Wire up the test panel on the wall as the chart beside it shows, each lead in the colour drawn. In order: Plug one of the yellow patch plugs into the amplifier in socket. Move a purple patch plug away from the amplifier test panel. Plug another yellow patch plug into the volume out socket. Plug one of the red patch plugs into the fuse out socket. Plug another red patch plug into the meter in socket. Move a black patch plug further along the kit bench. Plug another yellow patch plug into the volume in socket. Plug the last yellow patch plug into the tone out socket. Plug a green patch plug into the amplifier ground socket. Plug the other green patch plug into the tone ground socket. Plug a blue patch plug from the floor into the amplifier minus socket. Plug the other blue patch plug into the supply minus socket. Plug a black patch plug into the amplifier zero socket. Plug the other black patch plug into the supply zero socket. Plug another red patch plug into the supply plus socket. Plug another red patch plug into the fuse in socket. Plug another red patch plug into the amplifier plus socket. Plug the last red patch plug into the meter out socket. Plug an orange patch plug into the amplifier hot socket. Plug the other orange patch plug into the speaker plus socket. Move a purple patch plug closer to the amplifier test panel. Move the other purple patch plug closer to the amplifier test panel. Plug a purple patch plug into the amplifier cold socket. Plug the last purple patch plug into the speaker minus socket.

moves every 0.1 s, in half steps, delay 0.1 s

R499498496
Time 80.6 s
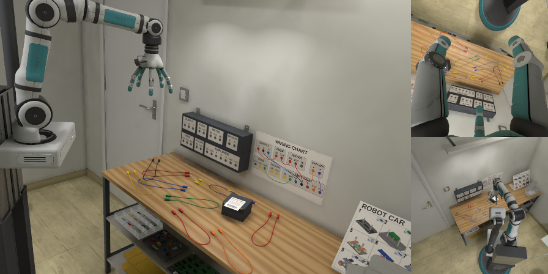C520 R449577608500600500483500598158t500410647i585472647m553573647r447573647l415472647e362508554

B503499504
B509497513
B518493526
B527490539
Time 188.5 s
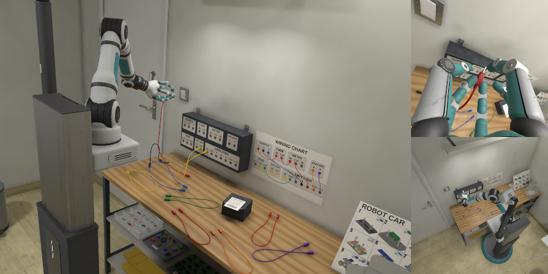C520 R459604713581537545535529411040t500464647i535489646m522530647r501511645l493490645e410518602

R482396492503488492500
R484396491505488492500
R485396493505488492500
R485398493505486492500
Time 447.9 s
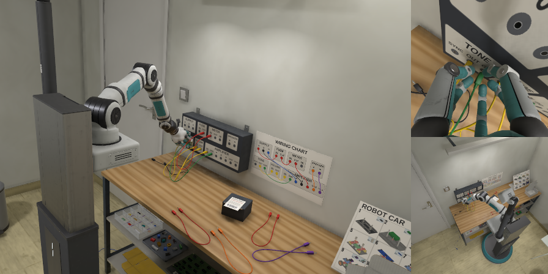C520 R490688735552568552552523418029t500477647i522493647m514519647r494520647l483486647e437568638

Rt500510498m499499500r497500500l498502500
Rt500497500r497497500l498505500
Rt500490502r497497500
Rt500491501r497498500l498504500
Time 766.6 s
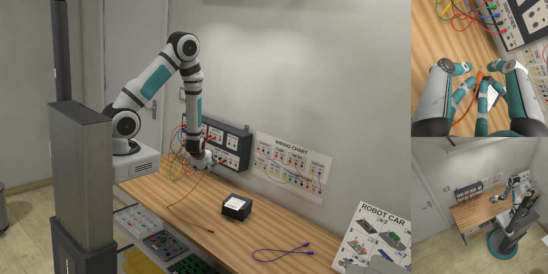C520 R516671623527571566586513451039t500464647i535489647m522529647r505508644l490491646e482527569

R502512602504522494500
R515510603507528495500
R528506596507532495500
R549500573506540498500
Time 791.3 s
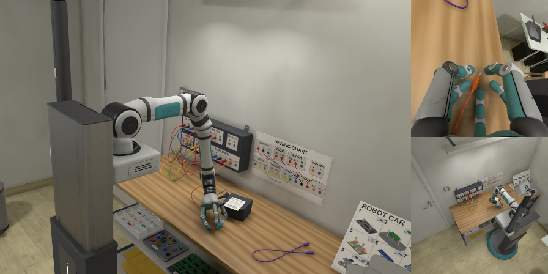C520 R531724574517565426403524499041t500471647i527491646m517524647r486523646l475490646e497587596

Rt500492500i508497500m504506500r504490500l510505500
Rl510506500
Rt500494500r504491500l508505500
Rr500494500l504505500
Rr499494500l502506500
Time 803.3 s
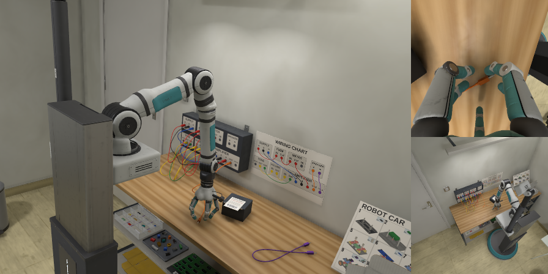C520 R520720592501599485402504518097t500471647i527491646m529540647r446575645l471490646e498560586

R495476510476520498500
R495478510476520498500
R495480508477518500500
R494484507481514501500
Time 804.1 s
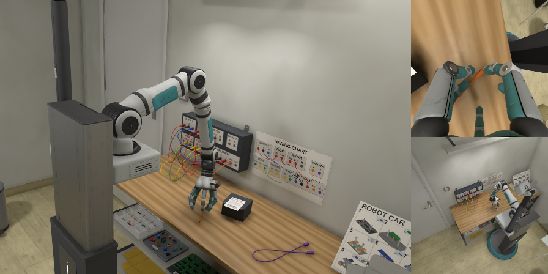C520 R518713595496591460408512537097t500471647i527491646m529540647r446575645l471490646e493562593

hold
Rm494492500r504495501
Rm491488500r509487504
Rm491488500r516479506
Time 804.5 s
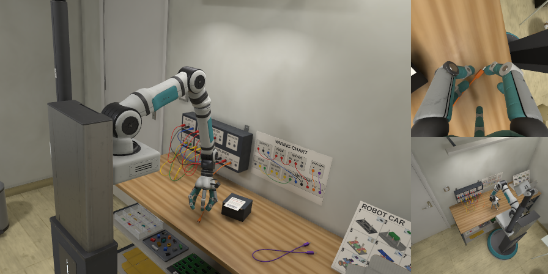C520 R518713595496591459408512537089t500471647i527491646m525534647r449570647l471490646e493562593

Rm492489499r516478505
Rr516478502
Rm497496500r515478500
Rr515479497
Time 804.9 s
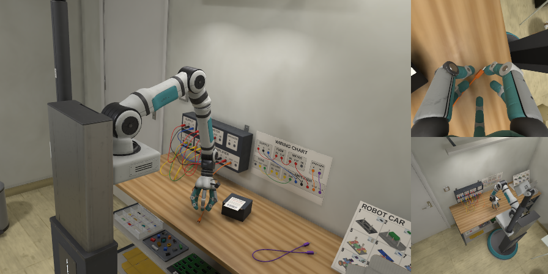C520 R518713595496591459408512537059t500471647i527491646m517524646r468544651l471490646e493562593

Rr513482496
Rr509488496
hold
hold
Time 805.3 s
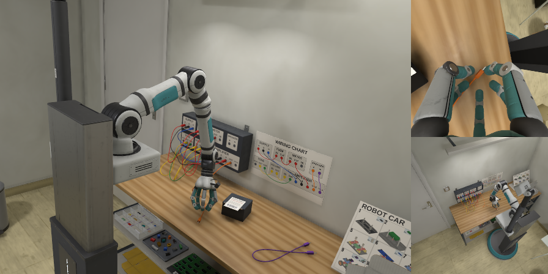C520 R518713595496591459408512537044t500471647i527491646m517523647r481526647l471490646e493562593

R499502496494502500500
R497506497485506501500
R497510497476508505500
R497512497471508507500
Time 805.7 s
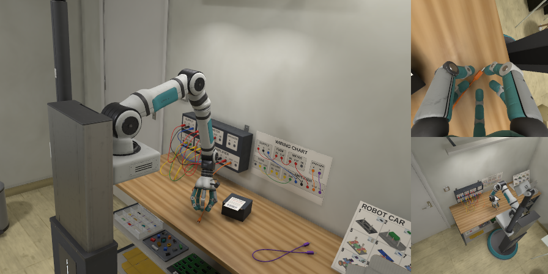C520 R517715594493586450409515539043t500471647i527491646m517523647r482525647l471490646e493567595

R495512498470510505500
R493512498470510505500
R494512496470508505500
R496514495474508504500
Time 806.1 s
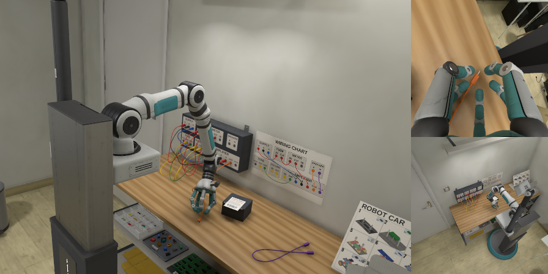C520 R516717594486572432411521541043t500471647i527491646m517523647r482525647l471490646e493582600

R497514497484504502500
R499512496493502503500
R499506496
hold
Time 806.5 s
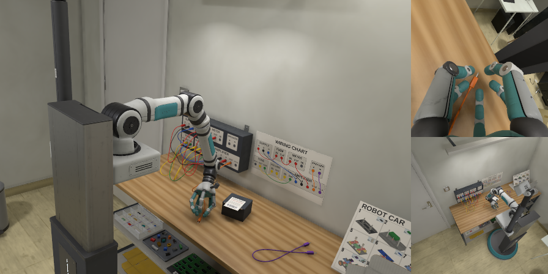C520 R515720593483566427412523541043t500471647i527491646m517523647r482525647l471490646e493590601

R499500498
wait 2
R500504496500502500500
R500510496
R498516494500504500500
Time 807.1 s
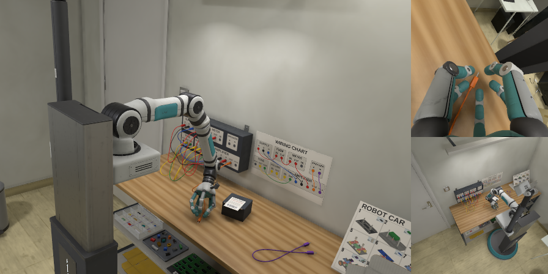C520 R515721593482566427412523542043t500471647i527491646m517523647r482525647l471490646e493592601

R498518494500506500500
R498516494500506500500
R499510496
R498508494r497500501l497501501
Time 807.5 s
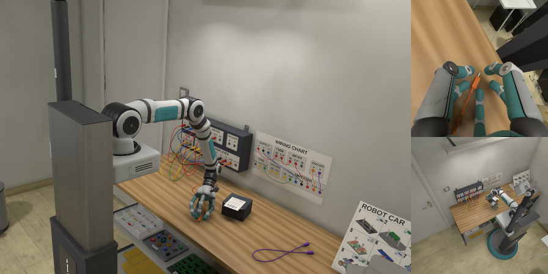C520 R515724593479566427414523545041t500471647i527491646m517523647r485524646l474490646e493595600

R498506494500502500500r494501501l493502502
Rr490502502l490503503
Rr486503503l487504504
R498504494498500501500t500492500i508497501m504506500r497492502l503508502
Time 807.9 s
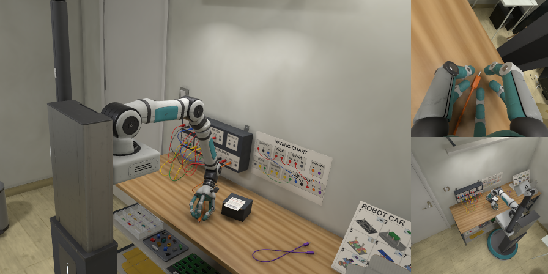C520 R515724593479566428414523546041t500471647i527491646m517523647r485524646l474490646e494594600

R498506494r502488501l508509501
Rr502488500l508510500
Rm502503500r501492500l509508500
Rl509508499
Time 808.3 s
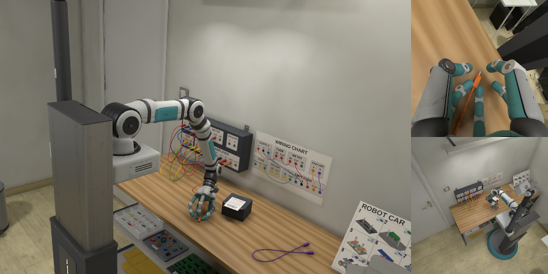C520 R515725593479566428414523546046t500464647i535489647m521529647r488517648l480494648e494595600

Rl509508499
Rl509508499
hold
hold
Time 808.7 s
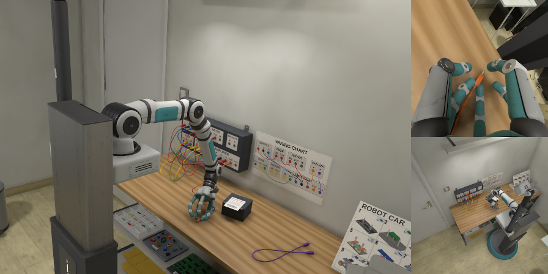C520 R515725593479566428414523546046t500464647i535488647m522530647r489517649l485494651e494595600

hold
hold
Rr510484492l509504494
Rr510483491l510505494
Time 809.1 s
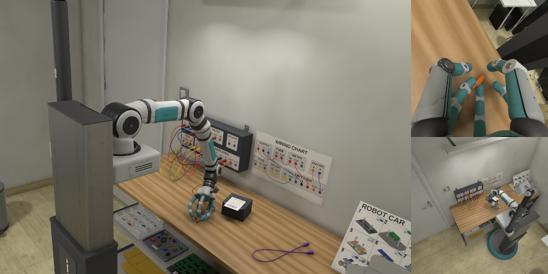C520 R515725593479566428414523546046t500464647i535488647m522530647r489517649l486494651e494595600

Rr508484492l508506495
Rr500489496l502509498
Rr497491498
Rr497492498
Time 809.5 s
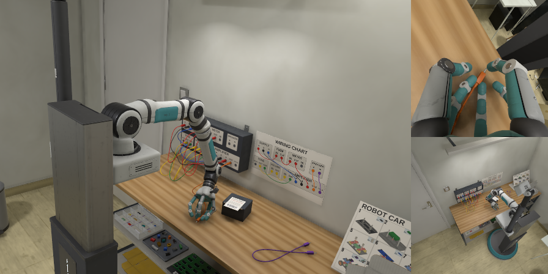C520 R515725593479566428414523546041t500464647i535488647m522530647r497513646l491490649e494595600

Rl503510497
hold
hold
Rt500508500i492503499m495493500r494509500l490496501
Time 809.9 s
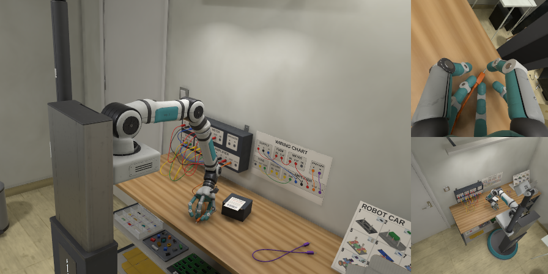C520 R515725593479566428414523546042t500464647i535488647m522530647r496513647l490491649e494595600

hold
Rr494509500l490496501
Rr493508499l489498500
Rr492506500l488500499
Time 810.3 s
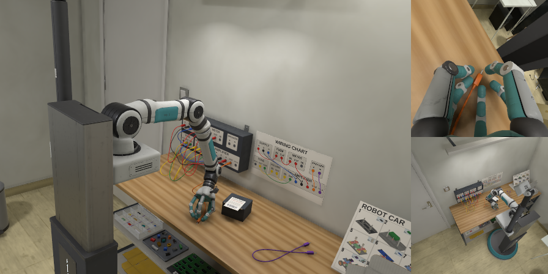C520 R515725593479566428414523546038t500471647i528491646m517523647r490522647l481488650e494595600

Rr490506500l487503499
Rr485508502l487505498
Rr482510503l485506499
Rr479511505l482506501
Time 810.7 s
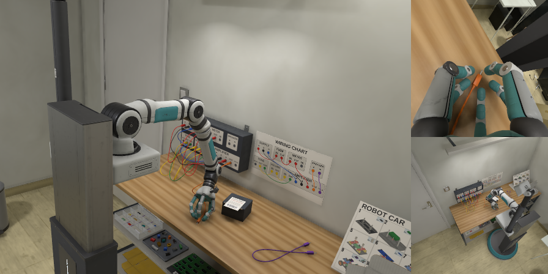C520 R515724592479566428414523546041t500472647i527491646m517523647r486524645l475490646e494595600

Rr480509505l481504505
Rr483506504l489503504
hold
hold
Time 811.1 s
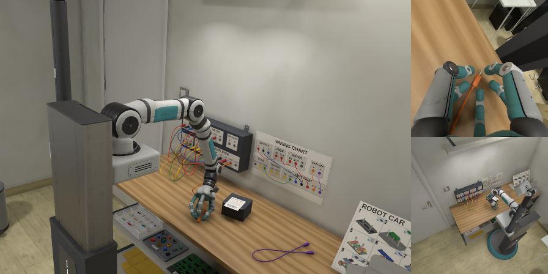C520 R515724592479566428414523546043t500471647i527491646m517523647r483526646l472491646e494594600

R501504497500502500500
R500500494500504500500
R498500488502510499500r502499501l502496503
R494504485503514497500r505498500l507493502
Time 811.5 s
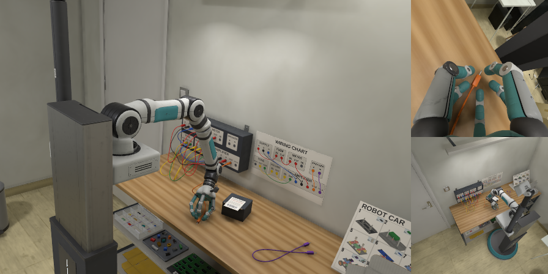C520 R515723592477566428415523548044t500471647i527491646m517523647r481527647l470493647e495593599

R494508483501510497500r508497499l512491501
R498508488500506500500r507497499l510493501
R500506494r503499499l501500500
Rr498500500l495504500
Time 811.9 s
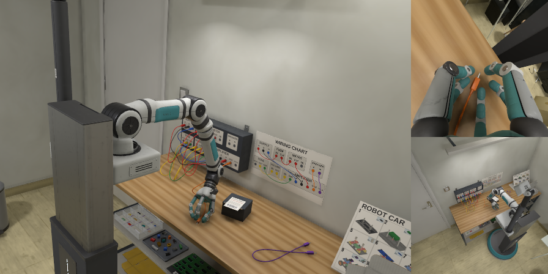C520 R514725590473567431419523554039t500471647i527491646m517523647r489524646l480483650e496594598

Rr492503501l493506499
Rr486505502l490506499
R499500498t500492500i508497500m505507500r493494502l503511498
Rr499485500l508513500
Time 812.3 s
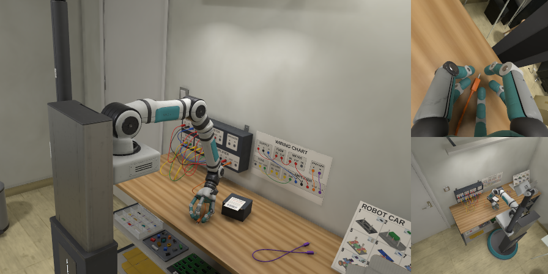C520 R514724590473567431419523554040t500471647i527491646m517523647r487524646l477488647e496593597

Rr500486500l508509501
Rr500490500l505507501
Rr497493499l502508499
Rl501509498
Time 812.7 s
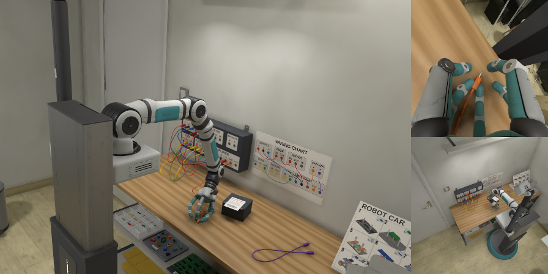C520 R514725590473567431419523554046t500464647i535488646m521530647r488517648l482494650e496594598

Rl501509498
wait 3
Rr510486494l519506490
Rr511485493l521507489
Rr509485493l518507490
Rr500489496l506510496
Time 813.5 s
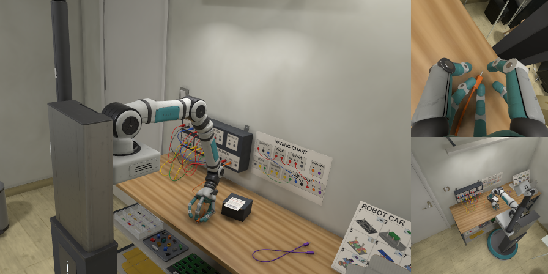C520 R514725590473567431419523554042t500464647i535488646m522530647r497514646l493491645e496594598

Rr498489496l501510497
Rl501510498
Rl501510498
hold
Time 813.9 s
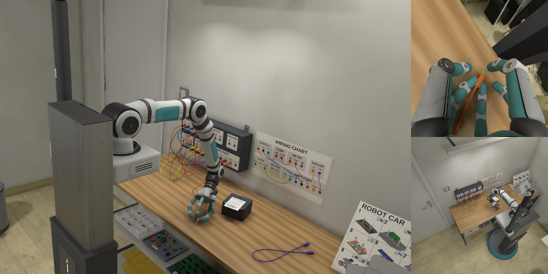C520 R514725590473567431419523554042t500464647i535488646m522530647r498514646l493491645e496594598

hold
R499484498
R499468498
R502452499
